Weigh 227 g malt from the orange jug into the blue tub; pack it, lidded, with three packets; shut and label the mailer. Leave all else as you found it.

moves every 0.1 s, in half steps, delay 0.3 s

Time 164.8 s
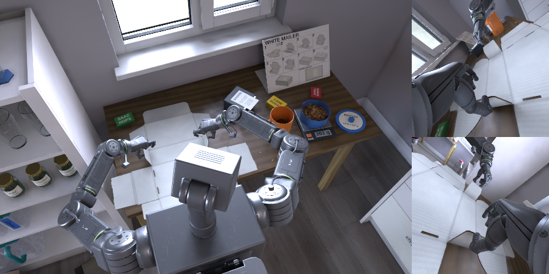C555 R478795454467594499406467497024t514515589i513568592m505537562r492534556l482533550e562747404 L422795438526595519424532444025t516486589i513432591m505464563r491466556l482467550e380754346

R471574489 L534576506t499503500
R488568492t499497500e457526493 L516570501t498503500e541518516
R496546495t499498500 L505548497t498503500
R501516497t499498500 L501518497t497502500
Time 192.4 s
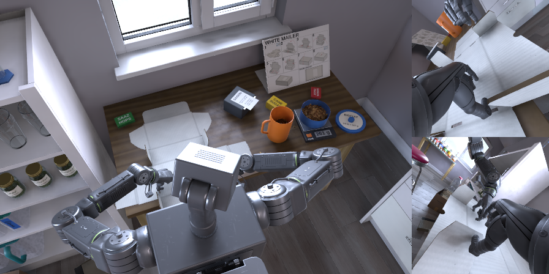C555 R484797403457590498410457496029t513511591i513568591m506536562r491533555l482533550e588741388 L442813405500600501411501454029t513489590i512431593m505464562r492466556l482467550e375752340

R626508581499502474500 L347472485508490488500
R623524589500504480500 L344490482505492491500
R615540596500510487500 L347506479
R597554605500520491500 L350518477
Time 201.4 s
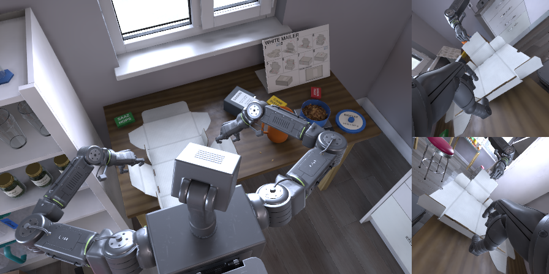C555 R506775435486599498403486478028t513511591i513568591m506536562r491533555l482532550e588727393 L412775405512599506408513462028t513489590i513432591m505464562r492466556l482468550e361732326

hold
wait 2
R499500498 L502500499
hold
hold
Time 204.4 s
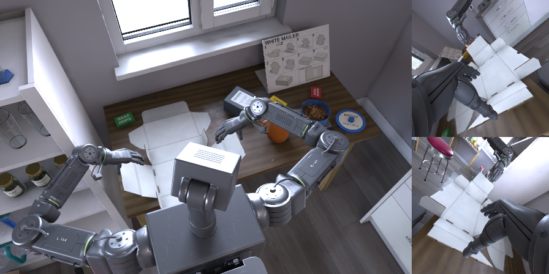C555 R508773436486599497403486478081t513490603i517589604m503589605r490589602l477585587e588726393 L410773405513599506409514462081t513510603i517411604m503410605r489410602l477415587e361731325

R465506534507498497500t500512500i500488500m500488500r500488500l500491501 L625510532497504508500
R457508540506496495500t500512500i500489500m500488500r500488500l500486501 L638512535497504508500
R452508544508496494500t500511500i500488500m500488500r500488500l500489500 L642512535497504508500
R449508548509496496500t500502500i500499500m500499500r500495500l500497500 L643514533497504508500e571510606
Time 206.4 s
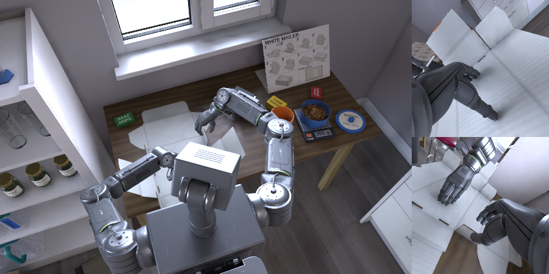C555 R483790458499600492404497472028t513519604i517560605m503560605r490560602l476562592e549734413 L466812420503600502406503466081t513511603i517411604m503410605r489410602l477415587e393752361

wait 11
Lm499499501
hold
R499502498t500501500i500499500m500499500r500498500l500498500 Lt500499500
R498518501493500499500t500504500i500496500m500496500r500495500l500495500 L498512496
R495536503487500495500 L499518498
R494546501482498495500i500496500m500496500r500495500l501495500 L499520498
R494544501482500495500t500503500i500496500m500496500r500495500l501494500
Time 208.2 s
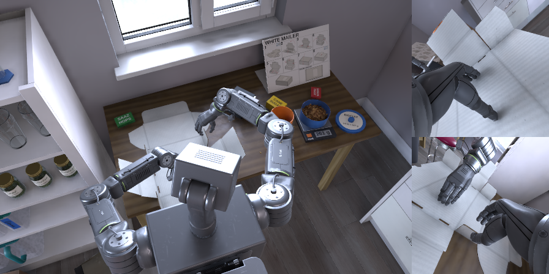C555 R484790458499600492404497472027t513519604i517559605m503559605r490559602l476561592e549735413 L466812420503600502406503466081t513511603i517411604m504410605r489410602l477415587e393752361

R496532500488500497500i500496500m500496500r500495500l500494500 Lt501497501
Rt500503500i500496500m500496500r500495500l500494500
Rt500503500i500496500m500496500r500495500l500494500 Lt501496501
Rt500503500i500496500m500496500r500495500l500494500 Lt500495501
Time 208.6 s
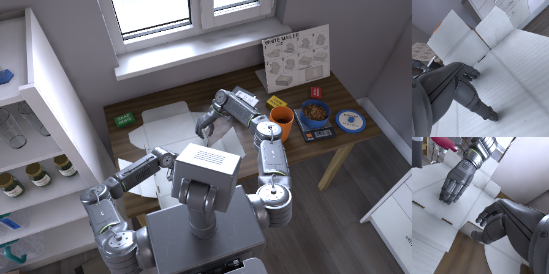C555 R483797458501598482404496472018t513523604i517554605m503554605r490553602l477554592e540738413 L466812420503600502406504466081t513512603i517411604m504411605r489410602l477415587e394753361

Rt500503500i500496500m500496500r500495500l500494500
Rt500503500i500496500m500496500r500495500 Lt500494501
Rt500504500i500495500m500496500 Lt500495500
R502500499502500499500t500504500i500495500m500495500 Lm498499501
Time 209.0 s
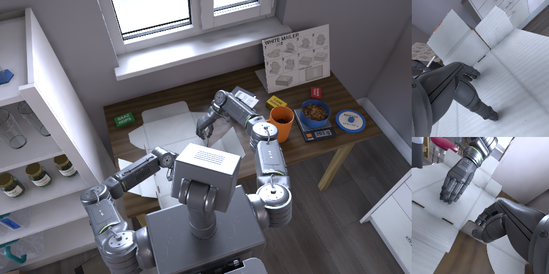C555 R483798458502598481404496472010t513527604i517549605m503549605r490547602l477546592e536739413 L466812420503600502406504466081t513511603i517411604m504410605r489410602l477414587e394753361

R504498489517500503500t499500500i500497500m500499500l500499500
R509494476533500509500t501510497i500496498m500499499r500498499 L501520497498498501500
R514492463549500515500t502521491i499491495m500497497r500496498e641496472 L501520497498496501500t500496501
R517494450560500521500t505528485i499487492m501494496r501495498e648496458 L501520497500494500500
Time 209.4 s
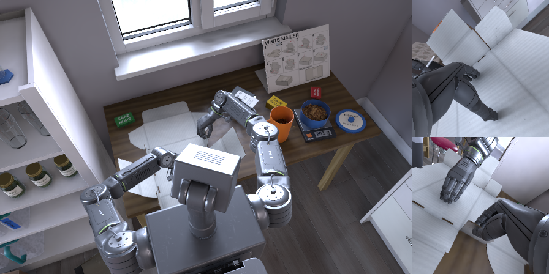C555 R482798458502598482404497472002t513529604i517544605m503544605r490544603l477543592e537739413 L466812420503600502406503466081t513511602i517411604m504409605r489410602l477414587e394753361

R515498442568500523500t505526487r501494497l501498499e639494449 L501520497498492501500m498501501
R514504436566500524500t505526487i499486493m500493497l502497499e622496444 L501520497498492501500m497500501
R515512433558498521500i499487494
R515520433545498517500 L498520496498496501500
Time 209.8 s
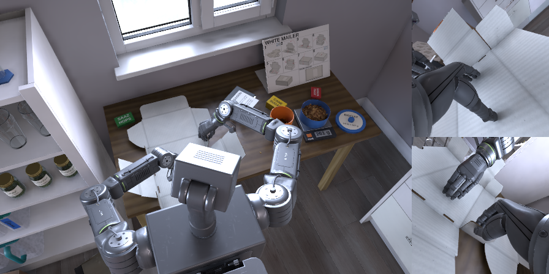C555 R484798454494599512404498471000t511533603i517542604m504544604r489544603l476543592e557738409 L466812420503600502407504464081t512511602i517411604m504410605r489410602l477414587e393753360

R515530438532498512500m501495498r501495498 Lt503495502m496501502
R516536444517500508500 Lt504495501
R514544449507500506500 Lt505495501
R513548457t508527486r501496498l499497499
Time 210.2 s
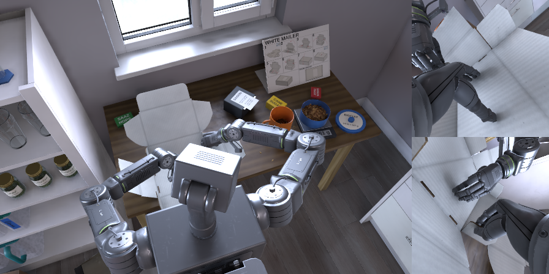C555 R486798445483588545405497469000t510532603i516542604m502543604r489543602l477542592e575737401 L466812420503600502408503462081t510511602i517411604m504409605r489410602l477413586e393753360

R513546465 Lt506496501m496502501
R510534478 L500520500t507496501
Rt510527486r500497499l498498499 Lm496503501
Lt508496501
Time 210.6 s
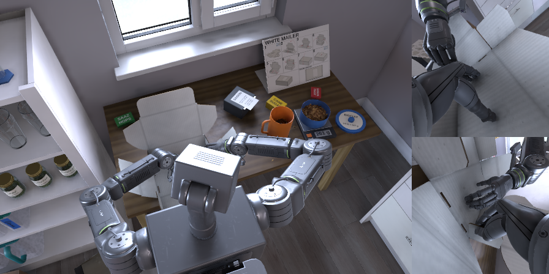C555 R488804437480584551405496469000t509532603i516542604m503543604r490543602l477543592e580739396 L466812420503600503408504462081t510511602i517411604m504409606r489410602l477413586e393753360

Lm496504501
hold
R504508498497502499500t511527486l497498500 Lt507496501
Lt508496501m498505501
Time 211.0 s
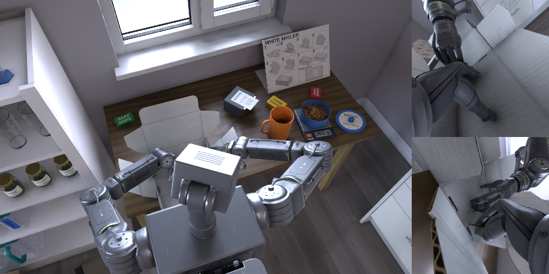C555 R489806435480584551405496468000t509532603i516541604m503542604r489543602l477543592e581741395 L466812420503600502408503462081t511511602i517411604m503408605r489410602l477413586e393753360

Lm499505501
Lm500506502
Rt512528485l496498499
Lm500506502
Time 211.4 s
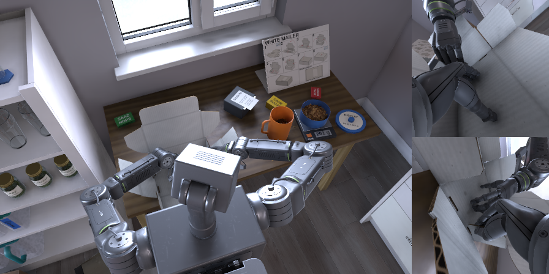C555 R489806435480584551405496468000t509532603i516542604m503543604r489543602l477543592e581741395 L466812421502600502408503462081t512512602i517411604m501409605r489410602l477413586e393753360

Lt508496501m501506502
hold
Lm501507502
hold
Lm501507502
hold
Lm501508502
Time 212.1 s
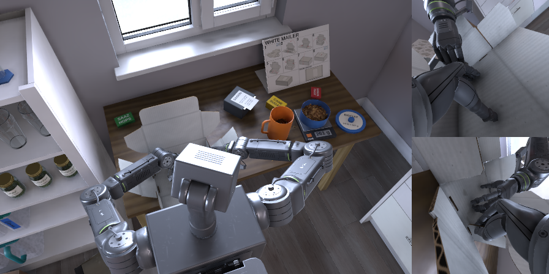C555 R489806435480584551405496468000t510532603i516542604m503543604r489543602l476543592e581741394 L466812421503600502408503462081t513512602i517411604m502409605r489410602l477413586e393753360

Rt513527485i500488494l495497499
hold
Lm502508503
Ri497490495l495498500 Lm502509503
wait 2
Rl497496499
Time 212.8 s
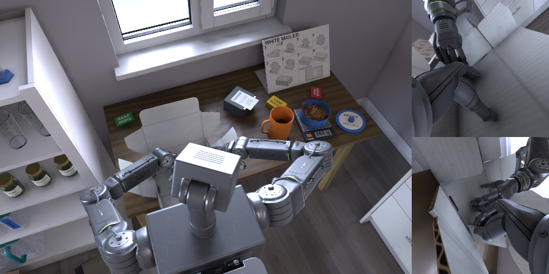C555 R489806435480584551405496469000t512532603i521541604m503542604r489543602l476544592e581741394 L466812421503600503408503462081t513512602i517411604m503409605r489410602l477413586e393753360

hold
Lm502510502
Ri494489494r501496498l499496499
R502498504 Lt506495501
R498484514496502500500
R497472526495502498500
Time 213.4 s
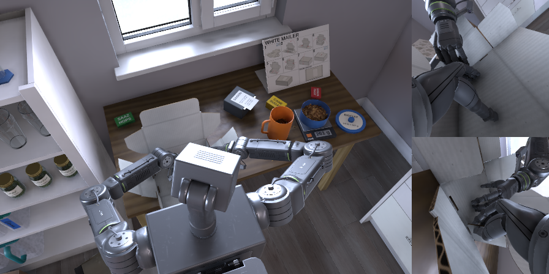C555 R489807435480584551405496469000t512532603i522541604m503542604r489543602l475544592e581741394 L466812421503600503408504461081t513512602i517411604m503409605r489410602l477413586e393753360

R494466534t511527486m500494497l501495498 Lm502510501
R491466542493502499500
R489468547488502497500l503495498 Lm502511501
R488472550480502494500
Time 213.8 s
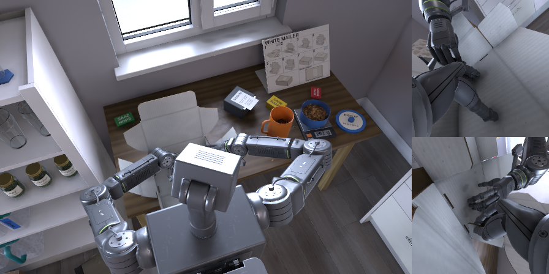C555 R488803437481585549405497469000t512532603i519542604m503543604r490544602l474544593e581740396 L466812421503600503408504461081t513512602i517411604m503409605r489410602l477413586e393753360

R486476551472502493500 Lt505495501m502511502
R488482541475502494500
Rt506526486l503496498
hold
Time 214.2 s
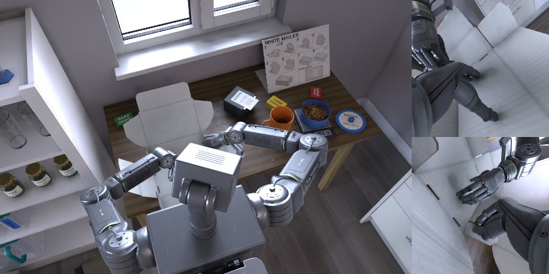C555 R487798445484590541405497469000t515532603i519542604m502543605r490544602l475543592e577737399 L466812421502600502408503461081t513512602i517411604m503410605r489410602l477413586e393753360

hold
Rt504526487m502493496l504496498 Lm502512502
Lm502512503
Lt504495501
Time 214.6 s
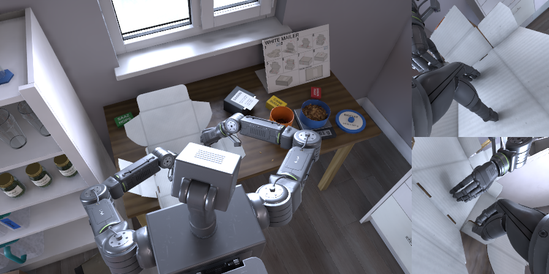C555 R486797448486594533405496470000t516532603i519542604m502543605r490544602l476543592e572737403 L466812421503600502408503461081t513512602i517411604m503410605r489410602l477413586e393753360

hold
hold
Rt503526487m499492495 Lm502512502
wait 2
Lt503495501
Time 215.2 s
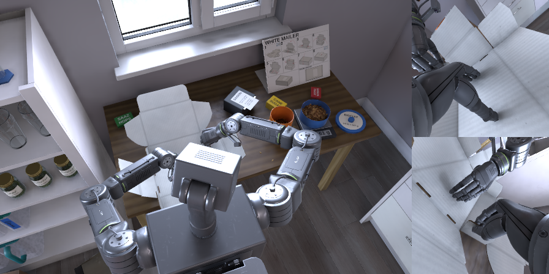C555 R486797448486593533405496470000t516532603i519542604m505543605r490544602l477543592e572737403 L466812421503600503408504461081t513512602i517411604m503410605r489410602l477413586e393753360

Rt502526487r501495498
hold
Lm502513502
hold
hold
Lt502495501
Rt501526487
Rm503491494
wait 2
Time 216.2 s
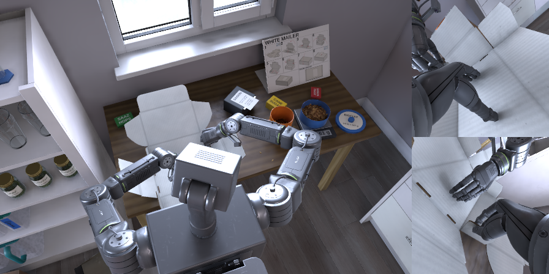C555 R486797448486593533405496470000t515532604i519542604m501543604r490543602l477542592e572737403 L466812421503600503408504461081t513512602i517411604m503410605r489410602l477413586e393753360

Rt501525487m499493496l504497498
hold
Lt502495501
Rt500525488r501494497l501498499
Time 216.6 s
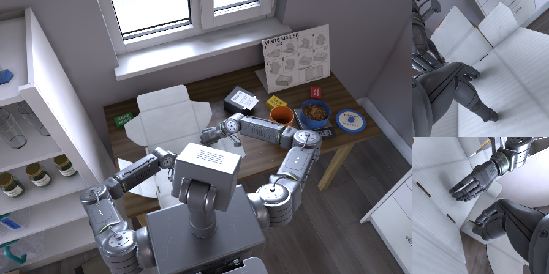C555 R486797448486593533405496470000t514532604i519542604m506542604r490543602l477542592e572737403 L466812421503600503408504461081t513512602i517411604m503410605r489410602l477413586e393753360

Lm503513502
Rt500519492i498491496m500494497r500496498l501499499 Lt500487504i500506501m502510501r500503500l500502501
Rt500507498i499497499m500498499r500499499l501500500 Lt500482503i500512501m501511500r500509500l500507504
Rt501500500i500501500m500501500r500501500 Lt500479503i500515501m500513500r500511500l500510505
Rt500499500i501501500m500501500r500502500l500501500 Lt500481502i500512500m500513500r500511500l500511504
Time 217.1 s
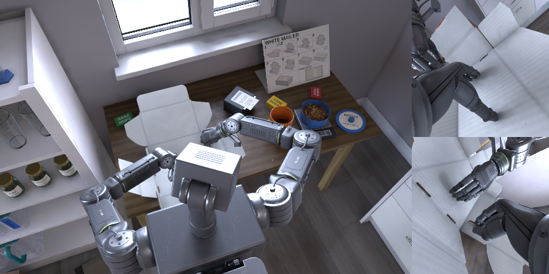C555 R486797448486593533405496470000t514532604i519542604m504543604r490543602l478543591e572737403 L466812421503600503408504461081t513512602i517411604m503410605r489410602l477413586e393753360

Rt500499500i501502500m500502500r500502500l500502500 Lt501481502i500513500m500514501r500511500l500510502
Rt500498500i500502500m500502500r500503500 Lt501483501i500513500m500513501r500511500l500511501
Rt500495499i500507500m500507500r500507500l499507500 Li500514501m500513501r500511500l500511500
Rt499489500i500513501m500513501r500513500l500511501 Lt501485501i500513501m500513501r500512500l500504500
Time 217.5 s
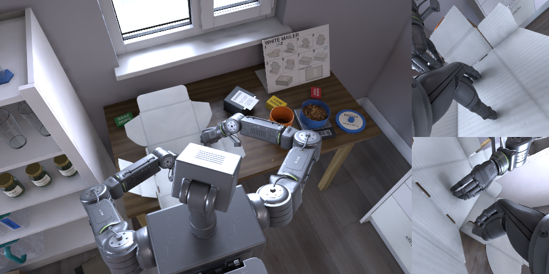C555 R486797448486593533405496470002t514530604i519543605m504544605r490545602l479543591e572737403 L466812421502600502408503461076t512508603i517422605m503417604r489421602l477423591e393752361

Rt499485501i500518501m500517501r500516500l499519501 Lt501485501m500512500r500505500l500503500
Rt499482501i499519501m500519501r500518500l499519501 Lt501486501m500512500r500505500l500502500
Rt499482500i499519500m500519500r500519500l499521499 Lt501486500i501508499m500505499
Rt500481500i499519500m500518500r500515500l500518496 Lt501486500i501507499m500505500
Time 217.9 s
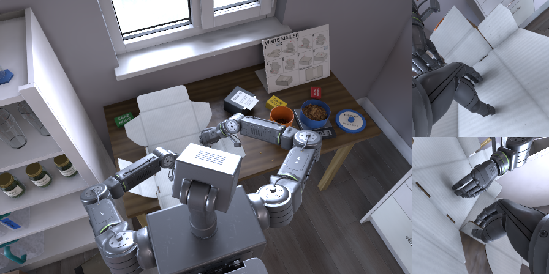C555 R486797448486593534405496470013t514525604i519550605m504551605r490552602l478550592e572737403 L466812421502600502408503461060t512501604i517430606m503428605r489435602l477436592e393752361

Rt500482499i499517500m500518500r500516499l501514495 Lt500486500
Rt500487498i499512499m500515499r500513500l501508496 Lt500485500i500505499
Ri500507498 Lt500485501
Rt500497499i500504498r500506500l499505498 Li500505500
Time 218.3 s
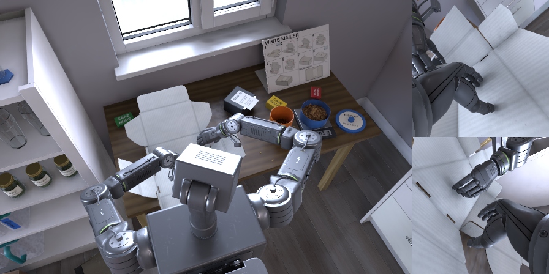C555 R486797448486593534405496470059t513503605i518575606m504575606r490575603l476576591e572737403 L466812421502600501408502461050t513497604i518432606m503438605r490440602l477438592e394752361

Ri500503499l499505498 Li500504500
Rl499505497 Lt500492500m500502500
Rl499504498 Lt500479497i500508499m501506499
Lt502467492i499513497m501509497
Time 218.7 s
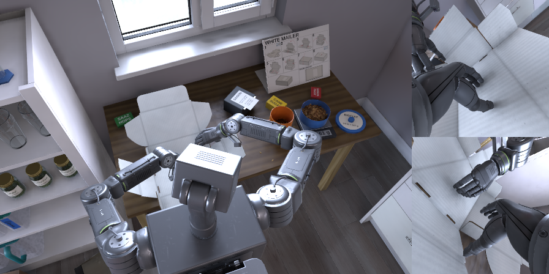C555 R486797448486593534405496470081t513490603i518587604m504589605r490588603l478582589e572737403 L466812420501600501408501461042t513492605i518437605m503439605r490440602l477438592e394752361

Lt502464490i499514496m500509497
Lt502465491i500510497
Lt501473493i500503499m500500501
Lt498508504i501487504m500492503
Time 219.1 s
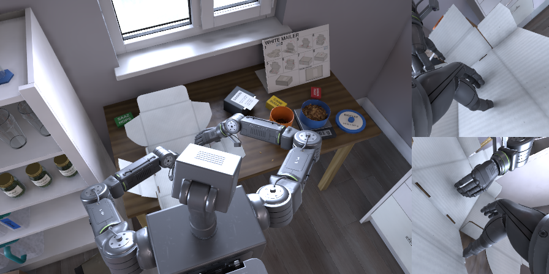C555 R485797448486593534405496470081t513489603i518589604m504590605r490590602l477587586e572737403 L465812420500600501408500461033t514490605i518445604m504444604r490440602l477438592e393752361

Lt498518506i500483505m500487504r500496501
Lt498520506i501480505m500485505r500496501
Lt498522505i501480504m500487504
Lt499524505i501481504m500489504
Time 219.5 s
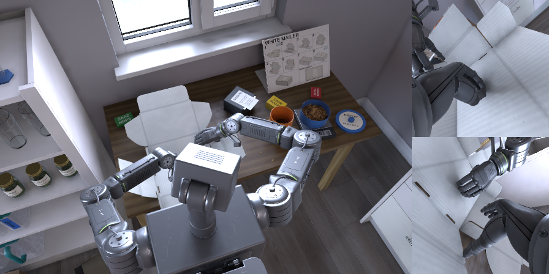C555 R486797449486593533405496470081t513489603i518589604m504590605r490590602l476588586e572737403 L466813421502600502408502461000t514464599i517455601m504451601r490443601l477438592e393753360

Lt499525504i500483503m500490503
Lt499525503i500485502r500501500
L500500500500500500500t499525502m499494502
Lt499524501i500495500m499497501
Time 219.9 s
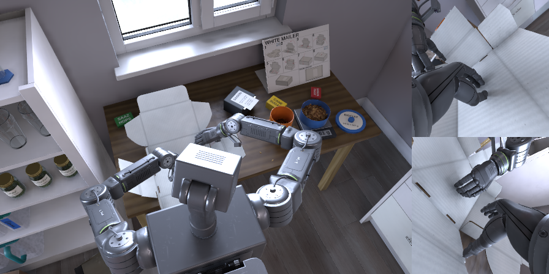C555 R486797448486593534405496470081t513489603i518589604m504590605r490590602l476588586e572737403 L466812421503600502408504461017t513471602i518442605m504440605r490439602l477438592e393753360

Lt499522500i500507499m499499500
Li500511499m500505499
Lt499508500i500510499m501506499
Lt500502500
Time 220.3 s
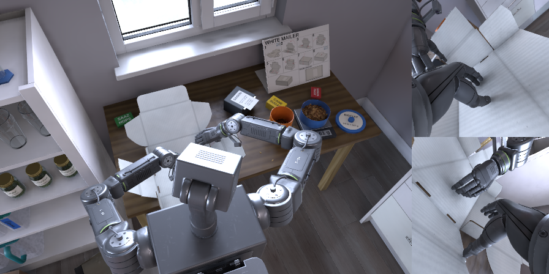C555 R486797449486593533405496470081t513489603i518589604m504590605r490590602l476588586e572737403 L467811421503600502408503461042t513485605i518428607m503433607r490440602l477438592e393752361

L497504497t500498501m500503499
L492516493t500495500
R497498497 L490526489t500492500
L490530489498500501500t501490500
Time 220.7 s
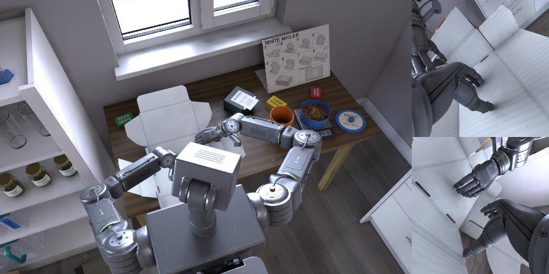C555 R486797449486593533405496470081t513489603i517589604m504590605r490590602l476588586e572737403 L467811421503600502408503461044t512496605i518439606m504439606r490440602l477438592e393752361

L492524493t502489500
L496500495t503488500
L497468497t504487500i500501500
L498422496t504486500
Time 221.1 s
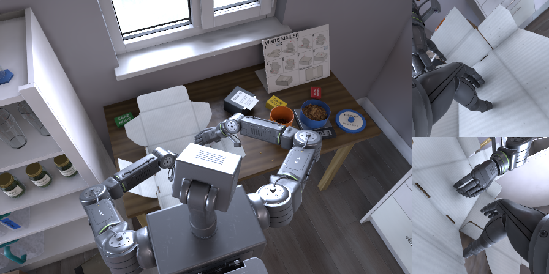C555 R485796448486593534405496470081t513489603i518589604m504590605r490590602l476588586e572737403 L466812420502600502408502461039t510492605i518440605m503440605r490440602l477438592e393752360

R500492496 L497380493t502494500
R502466490497500497500 L489364481505502497500t500501500e459438502
R500440487492500497500 L474370468508502498500
R492408477484500494500 L447404443514504502500t499503500
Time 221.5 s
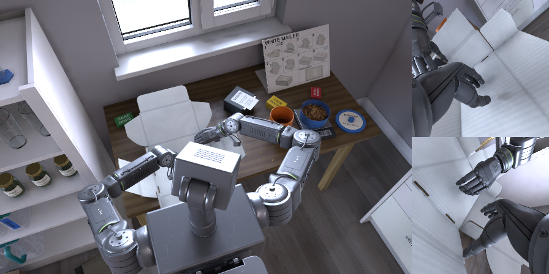C555 R485797449486593533405496470081t513489603i517589604m504590605r490590602l476588586e572737403 L465807420502600501408502461027t513479605i518440605m503440605r490440602l477438592e391750360

R477396464477500493500 L424440416521506503500
R446414446472500491500 L405468396525506506500
R414448425469500490500e440482537 L400480390528508507500
R392478415468502488500e418490542 L400484390528508507500
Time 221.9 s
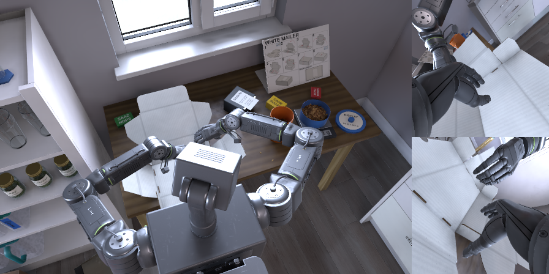C555 R485789447487595529405496471081t513489603i517589604m504590605r490590602l476588586e573733403 L462786416502600506408504462027t513480605i518440605m503440605r490440602l477438592e382740358

R387498414469502490500e410498539 L405486396528508507500
R397532426474502492500 L422490413522506505500
R413568441482502495500 L443492434515504504500
R435606460489500496500 L466496461508502503500
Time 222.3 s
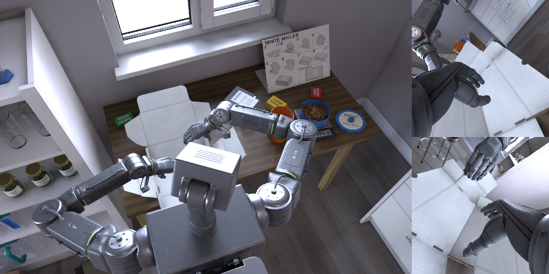C555 R473778436493599512404497471081t513489603i517589604m504590605r490590602l476588586e565729409 L445781399499598522406507467028t513481605i518440605m503440605r490440602l477438592e366736336

R453622475
R467620487
R476602491 L501506497501500502500
R486578493 L503528497511500504500
